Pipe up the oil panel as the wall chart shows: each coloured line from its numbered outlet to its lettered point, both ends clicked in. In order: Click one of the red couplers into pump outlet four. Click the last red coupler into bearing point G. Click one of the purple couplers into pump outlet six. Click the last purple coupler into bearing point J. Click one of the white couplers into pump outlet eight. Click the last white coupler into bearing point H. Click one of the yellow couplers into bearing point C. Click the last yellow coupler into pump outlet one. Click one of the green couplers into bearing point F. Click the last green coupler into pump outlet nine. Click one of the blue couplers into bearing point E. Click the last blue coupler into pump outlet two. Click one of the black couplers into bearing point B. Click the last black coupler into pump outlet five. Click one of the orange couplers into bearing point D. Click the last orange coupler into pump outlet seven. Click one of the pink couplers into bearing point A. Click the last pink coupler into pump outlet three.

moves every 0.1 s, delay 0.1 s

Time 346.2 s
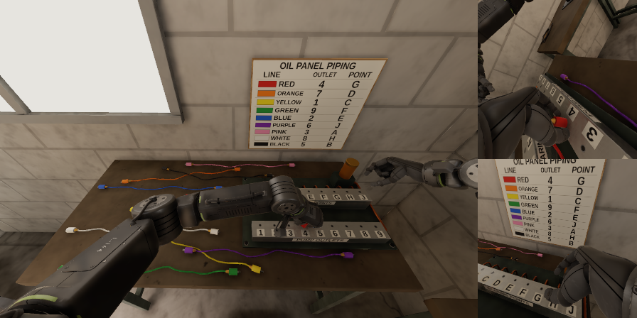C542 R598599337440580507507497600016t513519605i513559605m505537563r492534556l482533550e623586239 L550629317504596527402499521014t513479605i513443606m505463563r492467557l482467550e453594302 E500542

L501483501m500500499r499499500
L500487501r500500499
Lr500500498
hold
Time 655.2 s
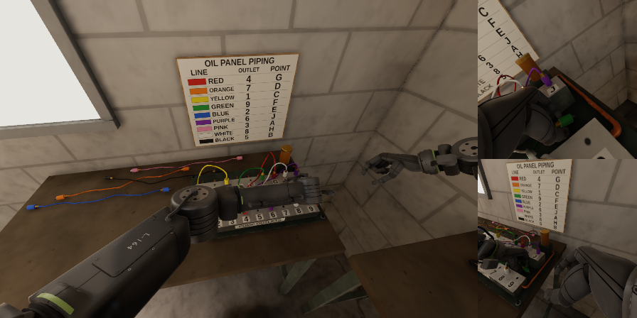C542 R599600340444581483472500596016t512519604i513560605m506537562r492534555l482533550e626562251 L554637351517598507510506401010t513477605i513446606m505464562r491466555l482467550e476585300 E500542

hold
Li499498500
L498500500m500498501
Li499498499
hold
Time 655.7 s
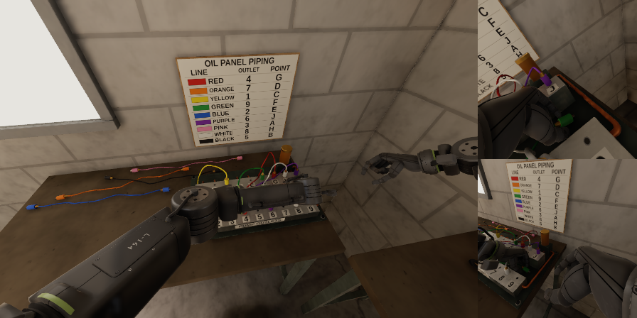C542 R599600340444581483472500596016t512519604i513560605m506537562r492534555l482533550e626562251 L554637350517598507510506401011t513477605i513445605m505463562r491466555l482467550e476585300 E500542

Lm499499502
Li499497500
Li499496501
Lm500499501
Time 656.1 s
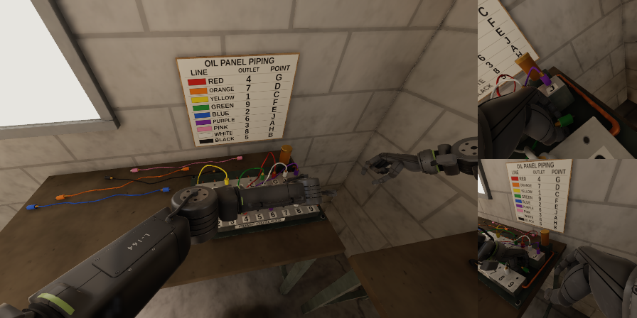C542 R599600340444581483472500596016t512519604i513560605m506537562r492534555l482533550e626562251 L554637350517598507510506401010t513477605i513446605m505463563r491466555l482467550e476585300 E500542

Lt500494500i500502501
L498499500i501504500m501500500
L498499499t500494500i501506500
Li500503500
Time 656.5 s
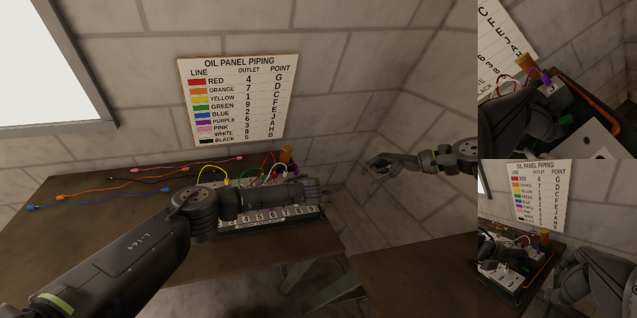C542 R599600340444581483472500596016t512519604i513560605m506537562r492534555l482533550e626562251 L554637350517598507510506401005t513473605i513447606m506464562r491466555l482467550e476585300 E500542

Lt500495498i500505498
Lt500491497i501510497m499500498r500500498l500500498
Lt501487495i502513495m499500497l501500498
Li502512496r500500497
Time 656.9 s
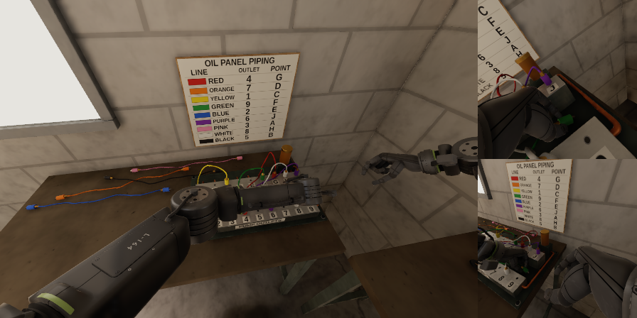C542 R599600339444581483472500596016t512519604i513560605m506537562r492534555l482533550e626562251 L554637350517598507510505401003t513471604i513448605m505464560r492466554l482467549e476585300 E500542

Li502512496m500500497l501499498
Lr500500498l501500498
Lm500500497r500500498l500500498
hold
Lm500500497r500500498l500500498
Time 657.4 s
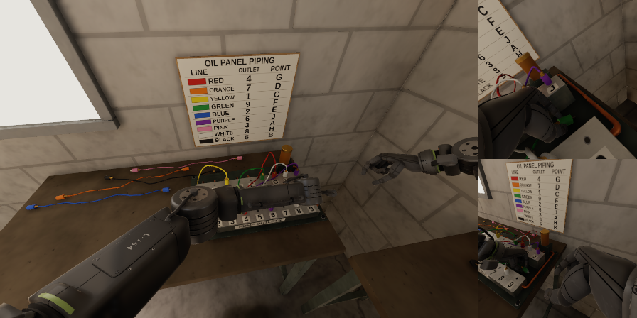C542 R599600339444581483472500596016t512519604i513560605m506537562r492534555l482533550e626562250 L554637350517598507510505401003t513471604i513449605m505463556r492466550l482467546e476585300 E500542

hold
Lm500500498r500499498l500499498
hold
Lm500499498r500499498
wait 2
Lt501494498i501506498
Lt500501500i500501500m500501501r500500501
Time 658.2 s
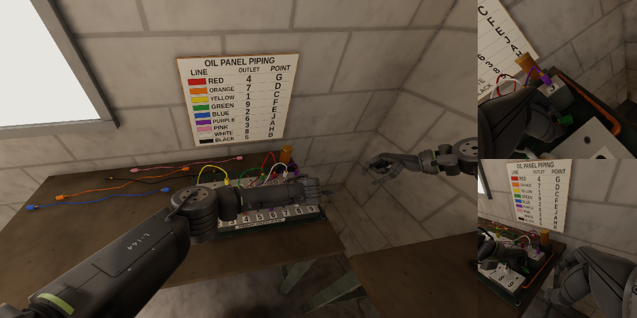C542 R599600339444581483472500596016t512519604i513560605m506537562r492534555l482533550e626562250 L554637350517598507510505401003t513471604i513448605m505462553r492465548l482466544e476585300 E500542

Li500499500
Lt500501500i500498500
Lt500501500i500498500
Lt500502500
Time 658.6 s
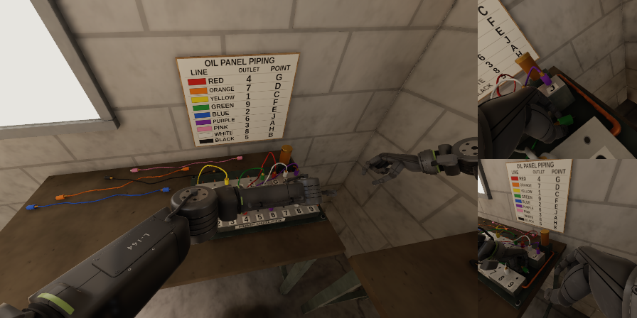C542 R599600339444581483472500596016t512519604i513560605m506537562r492534555l482533550e626562250 L554637350517598507510505401006t513473604i513446605m505463554r492465549l482466544e476585300 E500542

hold
Lt500502500m500501502r500500502l500500502
Lm500500506r500501504l500501503
Lr500501503l500501502
